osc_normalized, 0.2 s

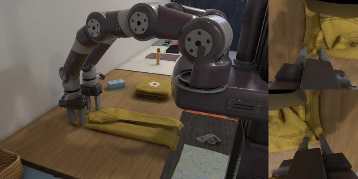R 553 -65 16, -5 0 -100, 100 -1 -5, 43. L 551 72 15, -4 0 -100, -100 2 4, 43. Base. Camera 49 708 504, 32 -86 -40, -94 -35 0

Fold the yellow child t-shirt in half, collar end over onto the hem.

[-0.018, -0.003, -0.001, 0.000, 0.000, 0.000, 0.23, -0.009, -0.001, -0.001, 0.000, 0.000, 0.000, 0.24, 0.000, 0.000, 0.000]
